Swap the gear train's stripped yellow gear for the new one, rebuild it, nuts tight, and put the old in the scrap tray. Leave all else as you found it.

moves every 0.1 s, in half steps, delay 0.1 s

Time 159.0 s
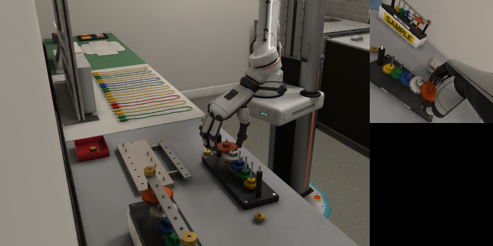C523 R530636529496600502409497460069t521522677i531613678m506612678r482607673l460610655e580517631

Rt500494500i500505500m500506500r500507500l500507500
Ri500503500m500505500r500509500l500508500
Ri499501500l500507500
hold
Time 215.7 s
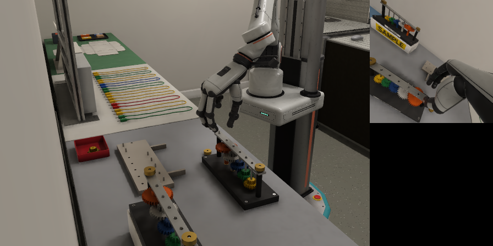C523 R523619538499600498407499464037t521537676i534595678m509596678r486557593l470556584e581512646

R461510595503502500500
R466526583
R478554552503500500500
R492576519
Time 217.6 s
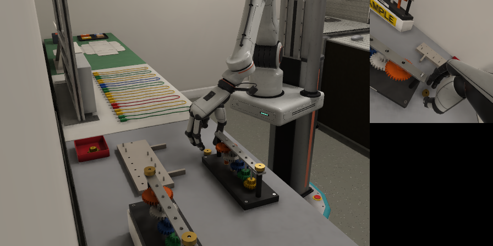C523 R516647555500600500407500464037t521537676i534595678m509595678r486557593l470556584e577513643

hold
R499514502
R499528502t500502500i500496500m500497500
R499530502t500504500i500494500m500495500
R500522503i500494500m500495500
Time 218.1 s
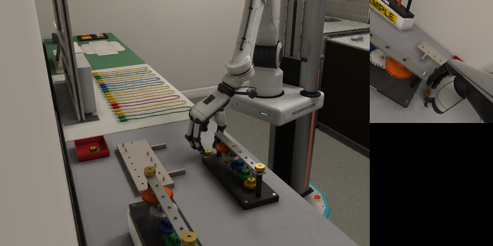C523 R516651555500600500407500464034t521538676i534593678m509593678r486557593l470556584e576514640

R500510503498500499500t500504500i500494500m500495500
R502502501498498499500t500503500i500494500m500495500
R500498503500500500500t500503500i500494500m500495500
Rt500504501i500494500m500495500
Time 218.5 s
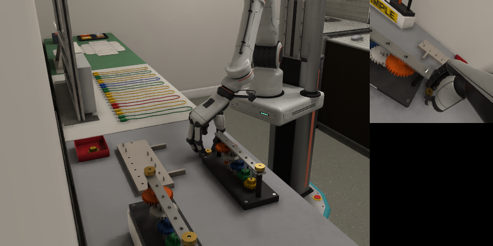C523 R516653555500600500407500464021t521543676i534584678m509586678r486557593l470556584e575515639

Rt500499500i500493499m500500499
Rt500504499i499498499m500498499
Rt501510497i499497498m500496498r500501497l501501497
Rr500500496l501501496
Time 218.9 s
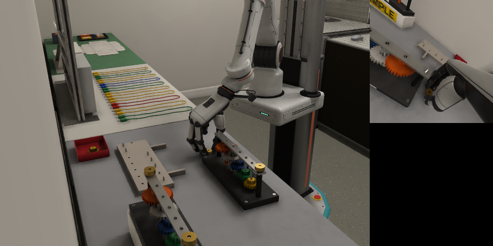C523 R516653555500600500407500464019t521543677i534582678m509585678r486557592l470556583e575515639

Rr500500496
Rt501509498i499495499m499495499r500500496l501501497
Rr500500496l501501497
R500488500m500495498r500501496l500501497
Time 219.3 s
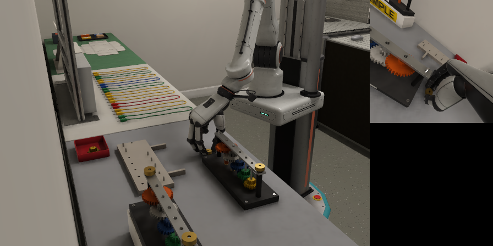C523 R516653555500600500407500464018t521544676i534582678m509584678r486557588l470557579e575515639

R502476501t501510498r499501496l500500497
R500460503r499501496l500501497
R499448502i498495498r500501496l500501497
R499432502t501511497i498494498m499495498r500501497l500501497
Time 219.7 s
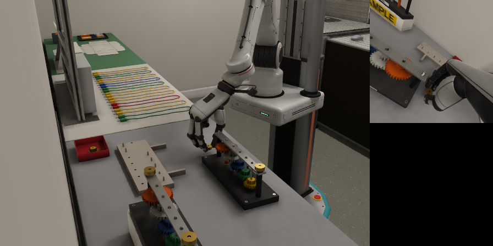C523 R516645555500600500407500464018t521544677i534582678m509584678r486558582l469559574e577513644

R499420502t501512497m499494498r500502498l500501498
R499416502i499493498
R501418498r499502499
R511426483r499502499
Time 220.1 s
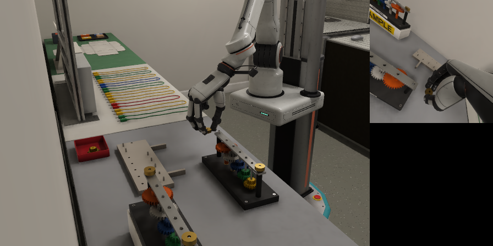C523 R516627555500600499407500464017t521544677i534582678m508584678r486560580l469560573e582510653

R522438467
R531464450
R535490441
R527512455
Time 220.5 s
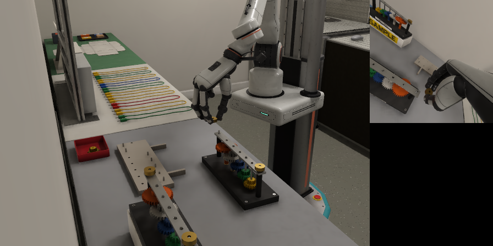C523 R522619545500600500407500464017t521544677i534582678m508584678r486561579l469560572e582510650

R515518476
R505512494
hold
R500498503
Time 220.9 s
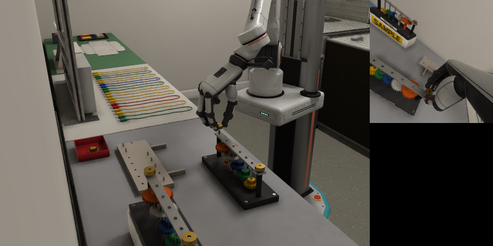C523 R524622541500600500407500464017t521544677i534582678m508584678r486561579l469560572e581511647

hold
hold
R502500504499500502500
R503502505
R503504503499500502500
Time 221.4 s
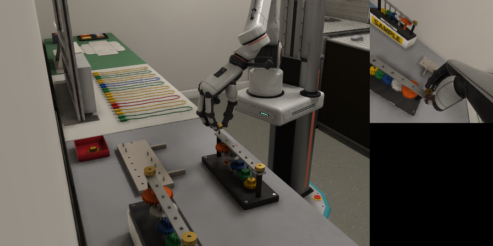C523 R524622541500600500407500464017t521544677i534582678m508584678r486561579l469560572e582511647

R502504501
R500506503
R499506502
hold
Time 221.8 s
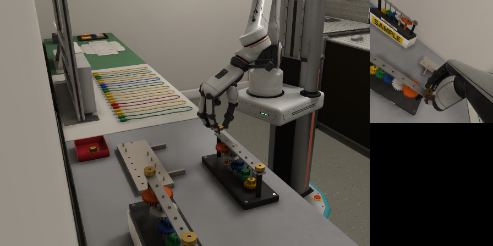C523 R525624541499600499407499464017t521544677i534582678m508584678r486561579l469560572e582511647

hold
hold
R500502503t501506499i499497499m500497499
R501508506t501500500i500499500m500499500
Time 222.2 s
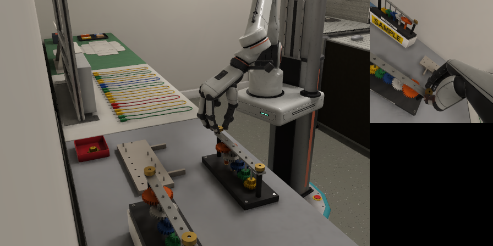C523 R524625541499600499407499464018t521544677i534582678m508584678r486561579l469560572e581512646

R501506506499500502500t500499500i500501500m500501500
R500500503t500499500i500502500m500502500
Rt500498500i500502500m500502500
Rt500497500i500502500m500503500
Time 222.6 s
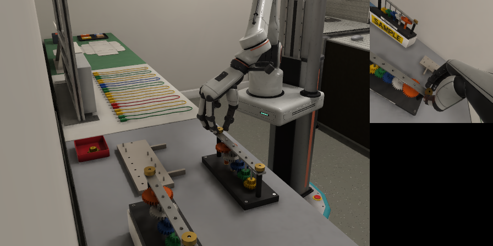C523 R524626541498600499407498464022t521542677i534584679m508586678r486561579l469560572e581512646

Rt500493499i500512499m500510499r500498505l501497503
Rt500493499i499513499m500511499l500498504
Rt500496500m500507500r500498509l501497508
Ri500503500r500498507l500499505
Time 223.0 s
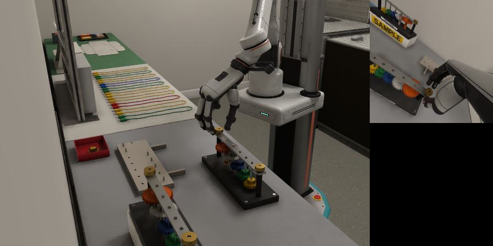C523 R525626541498600499407498464041t521535676i534597678m508597677r486559586l469557578e581512646

R494498501501500498500t500501500r500501505
R485498496503500497500t500501500r500500503l501500502
R483500486r500500503l501500502
R489500476l501500502
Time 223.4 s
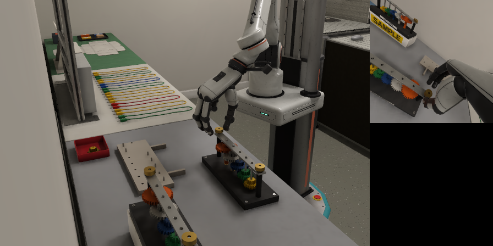C523 R522626540500600500407500464042t521534677i534597678m508597678r486558592l469556582e580512644

R487498471r500499502l500500502
R478496474t502505499
R467498486t501507499l501499502
R462498502t499508499
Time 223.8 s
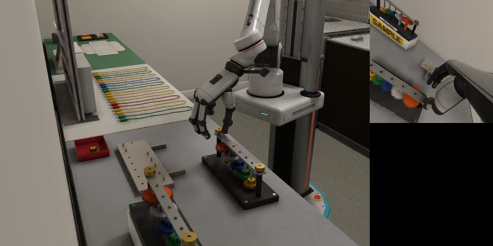C523 R518626534500600501407500464044t524532677i534597678m508597678r486557594l469556584e578514639

R466498519t497508499
R475498534t494506499
R490498544500500500500t489503499
R511498543t490497500
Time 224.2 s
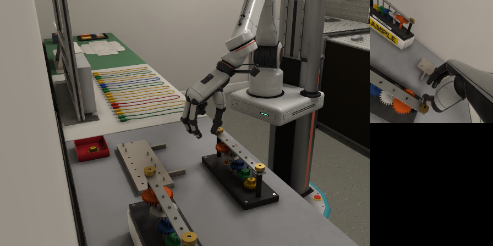C523 R513626538500600500407500464032t525544675i534597678m508597678r486557594l470555585e577514640

R526502532t493493501
R534500515t496489502
R533500498t501489502
R528500484t504490502
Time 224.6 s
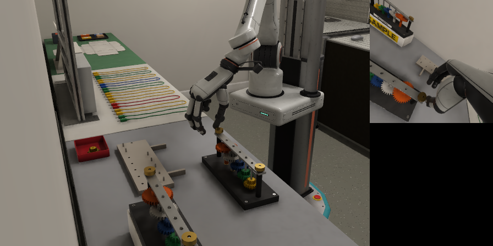C523 R518626543500600500407500464036t514540675i534597678m508597678r486557594l470555585e579512645

R520500472t507493502
R511500468t509498501
R496498471t508503500
R481498476t506506499
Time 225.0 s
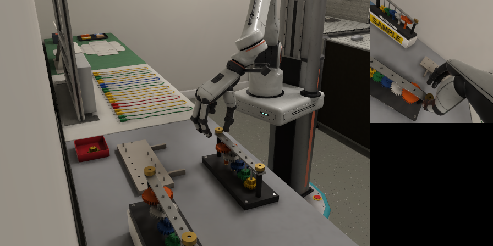C523 R521626536500600501407500464047t522529677i534597678m508597678r486557594l470555585e579513640

R472498487t503506499
R465498502t500507499
R469498519t498506500
R478498533t495505500
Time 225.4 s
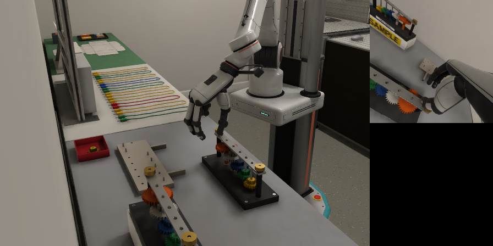C523 R515626535501600500407501464041t530535677i534597678m508597678r486557594l470555585e577514639

R493500543t491503500
R510500544t489497500
R526502532t491492501
R536500516t493487502
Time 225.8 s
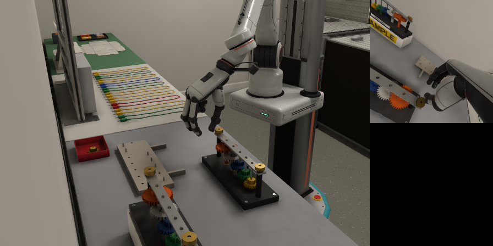C523 R515626543500600500406500465030t518546675i534597678m508597678r486557594l470555585e579512644

R535500498t499486502
R530500486t503488502
R519500474t506492501
R510498469t508498500
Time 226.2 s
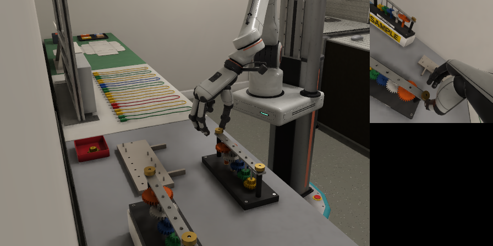C523 R521626540500600500407500464047t515529677i534597678m508597678r486557594l470555585e580512643

R498498470t508503500
R482498475t506506500
R472498487t503506500
R465500502t500507499
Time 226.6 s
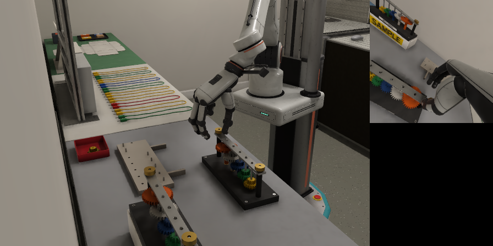C523 R518626534500600501407501464045t525531677i534597678m508597678r486557594l470555585e578514638

R469498519t498506499
R476498535t495506499
R493498543t489505499
R509498546t485499500
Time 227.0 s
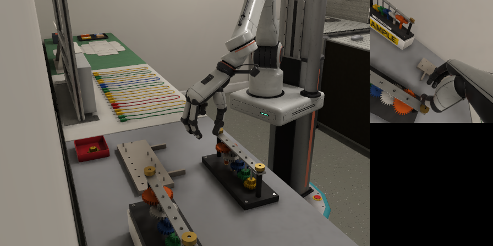C523 R513626539500600500406500465032t527544675i534597678m508597678r486557594l470555585e577513641

R526500534t489493501
R537502518t492487502
R535500498t498487502
R528502484t502489502
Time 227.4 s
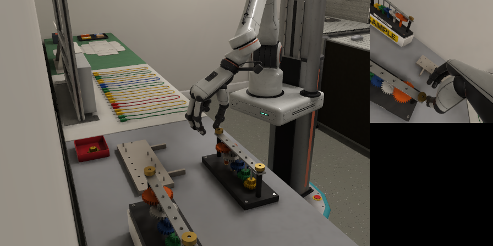C523 R518626543500600500407500464036t514540675i534597678m508597678r486557594l470555585e579512645

R526502487t506493502
R530502501t508498501
R526500509t506502500
R512498507t503504500
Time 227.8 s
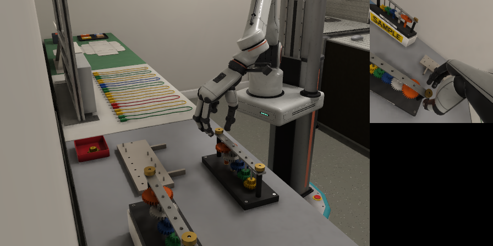C523 R525626541500600500407500464045t520531677i534597678m508597678r486557594l470555585e581512645

Rt501504500
hold
hold
R494498501t500501500
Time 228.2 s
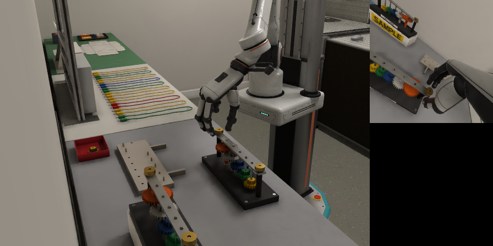C523 R525626542500600500407500464041t521535677i534597678m508597678r486557594l470555585e581512645

R484498497
R482498488
R486496476
R486496470
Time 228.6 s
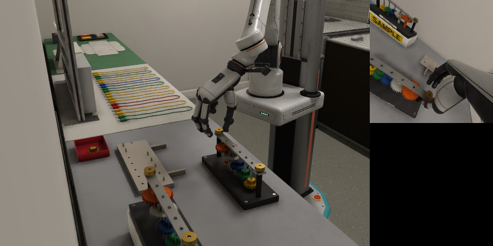C523 R522626538501600501407501464044t520532677i534597678m508597678r486557594l470555585e580513642

R478498474t501505499
R467498486t501507498
R462498502t499508498
R466498519t497507498
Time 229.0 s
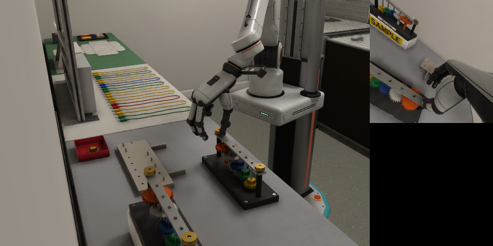C523 R517626534501600501407501464043t525533677i534597678m508597678r486557594l470555585e578514638

R476498535t493506499
R492498545t490502500
R511498543t491497501
R524500530t494493501
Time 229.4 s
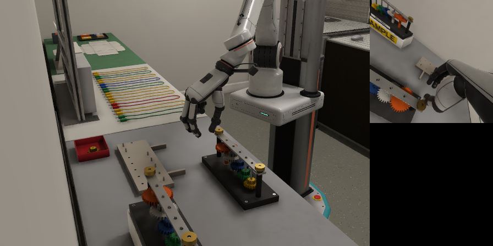C523 R513626540500600500406500465030t522546675i534597678m508597678r486557594l470555585e577513641

R534500515t496490502
R534500499t500489502
R528500484t503490502
R520500472t507493501
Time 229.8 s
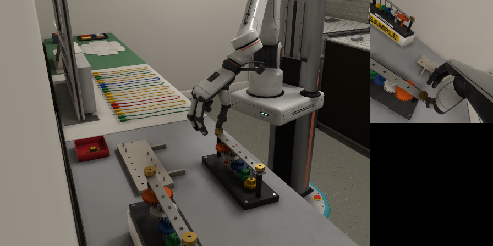C523 R520626542500600500407500464042t513534676i534597678m508597678r486557594l470555585e580512644

R514500467t509498501
R498498467t509502500
R480498474t506505500
R467498486t501505500
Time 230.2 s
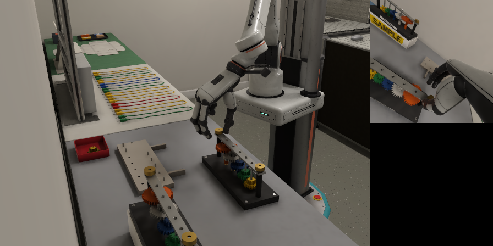C523 R520626535500600501407500464045t524531677i534597678m508597678r486557594l470555585e578514639

R462498502t499505500
R468498520t497505499
R475498537t495505499
R490498546t491502499
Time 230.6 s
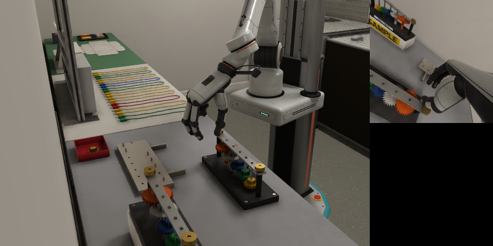C523 R514626536501600500406501465037t529539676i534597678m508597678r486557594l470555585e577515638

R512498546t492497500
R529500534t493494501
R540500517t495490502
R538500498t500492501
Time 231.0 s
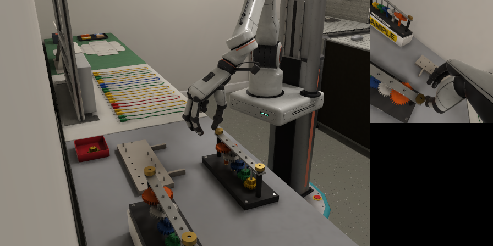C523 R517626544500600500407500464037t516539676i534597678m508597678r486557594l470555585e579512645

R531500481
R525500485t504497501
R527500499t506500501
R522500508t504502500
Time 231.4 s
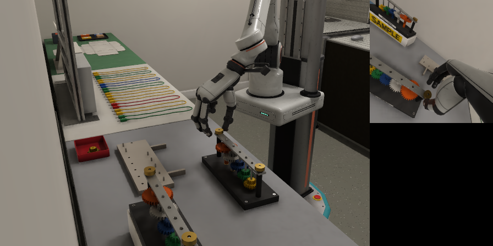C523 R523626541500600500407500464044t519532677i534597678m508597678r486557594l470555585e580512644

R511500506t502503499
R502500504
hold
hold
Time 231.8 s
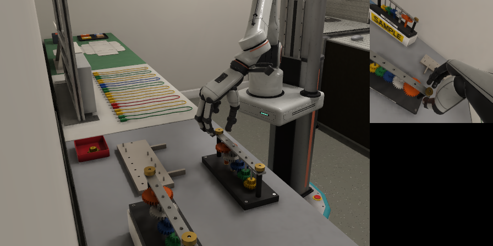C523 R525627542500600500407500464041t522535676i534597678m508597678r486557594l470555585e581512645

R500500503497500503500t500504500i500496500m501495500
R502500504496500507500
R503500505496498507500i500496500m500495500
Rt499503500i500496500m500495500
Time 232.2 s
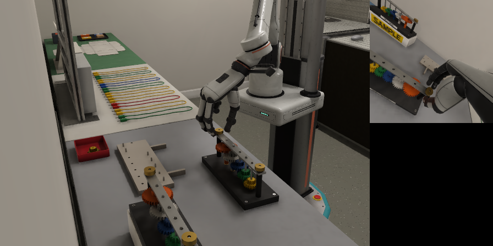C523 R525627542496600498407496464033t522539676i534593678m509592678r486557594l470555585e582512646

Rt499503500i500496500m500495500
Rt500503500i500495500m500495500
Rt500503500i500495500m500495500
Rt500504500i500495500m500499500
